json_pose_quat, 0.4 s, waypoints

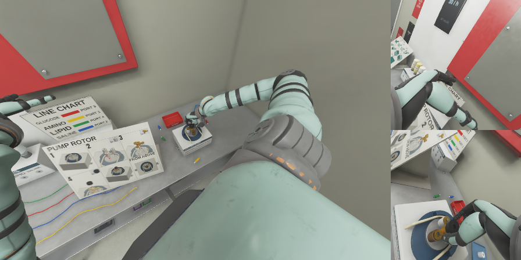R 400 -377 156, -2 1 -100, 97 24 -2, 21, tips 13 16 105, 13 63 106, 5 36 62. L 508 46 522, 62 -75 -22, -76 -65 8, 81, tips 13 10 103, 18 -89 104, 3 -89 105. Base. Head -45 52. Camera 47 -55 724, 44 -44 -79, -71 -71 0
{"right": {"position": [0.400, -0.377, 0.156], "rotation": [0.009, -0.615, -0.788, 0.004], "gripper": 0.021, "thumb": [0.013, 0.016, 0.105], "index": [0.013, 0.063, 0.106], "middle": [0.005, 0.036, 0.062]}, "left": {"position": [0.508, 0.046, 0.522], "rotation": [0.288, 0.718, -0.303, 0.556], "gripper": 0.081, "thumb": [0.013, 0.010, 0.103], "index": [0.018, -0.089, 0.104], "middle": [0.003, -0.089, 0.105]}, "base": [0.000, 0.000, 0.000], "head": [-0.784, 0.903]}

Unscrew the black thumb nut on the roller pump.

{"right": {"position": [0.402, -0.378, 0.157], "rotation": [0.002, -0.880, -0.474, -0.002], "index": [0.012, 0.064, 0.106], "middle": [0.005, 0.036, 0.061]}, "left": {"position": [0.507, 0.046, 0.522], "rotation": [0.288, 0.717, -0.303, 0.558]}, "base": [0.001, 0.000, 0.000], "head": [-0.782, 0.901]}
